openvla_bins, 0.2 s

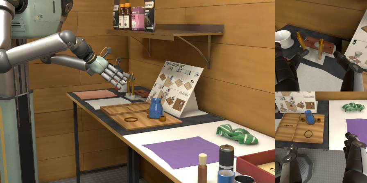R -110 -51 1648, 62 62 49, 51 16 -84, 126, tips 0 -75 145, 23 74 147, 0 74 147, -23 74 147. L -62 -92 2352, 67 34 66, 65 15 -74, 70, tips 0 45 145, 23 -103 129, 0 -43 147, -23 -100 131. Base. Camera 1333, -1 -98 -20

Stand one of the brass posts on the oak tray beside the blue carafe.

128 128 128 128 128 128 255 128 128 128 128 128 128 128 128 128 128 128 128 139 133 139 128 128 128 102 128 123 128 128 128 128 128 133 128 128 128 128 128 128 128
